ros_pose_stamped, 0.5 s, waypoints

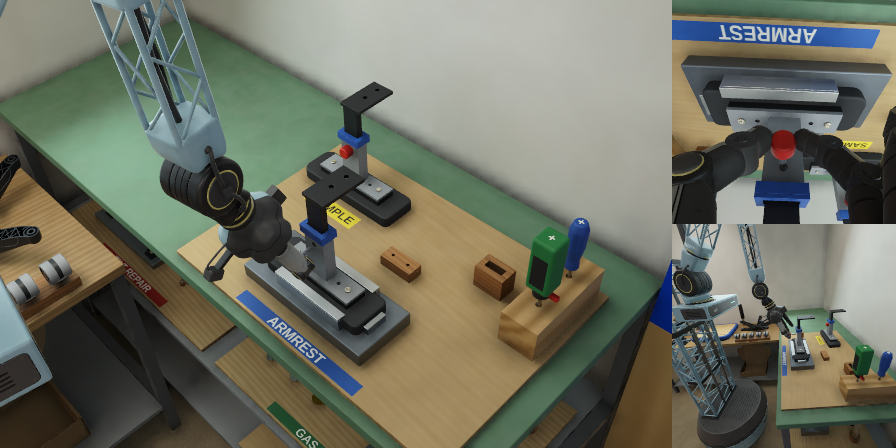R 565 -28 984, 43 6 -90, -14 99 0, 17, tips 0 -22 175, 30 102 174, 0 18 178, -30 103 173. Camera 186 -782 1872, 38 61 -70, 81 -58 -6
pose: {position: {x: 0.5645, y: -0.0285, z: 0.9837}, orientation: {x: -0.066, y: 0.973, z: 0.015, w: 0.222}}
gripper: {position: 0.0167}
thumb: {thumb_x: 0.0000, thumb_y: -0.0220, thumb_z: 0.1750}
index: {index_x: 0.0303, index_y: 0.1018, index_z: 0.1741}
middle: {middle_x: 0.0000, middle_y: 0.0180, middle_z: 0.1775}
ring: {ring_x: -0.0303, ring_y: 0.1031, ring_z: 0.1733}

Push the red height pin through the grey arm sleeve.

pose: {position: {x: 0.5718, y: -0.0255, z: 0.9849}, orientation: {x: -0.059, y: 0.968, z: 0.014, w: 0.244}}
gripper: {position: 0.0019}
thumb: {thumb_x: 0.0000, thumb_y: -0.0007, thumb_z: 0.1658}
index: {index_x: 0.0303, index_y: 0.1084, index_z: 0.1694}
middle: {middle_x: 0.0000, middle_y: -0.0165, middle_z: 0.1602}
ring: {ring_x: -0.0303, ring_y: 0.1084, ring_z: 0.1696}
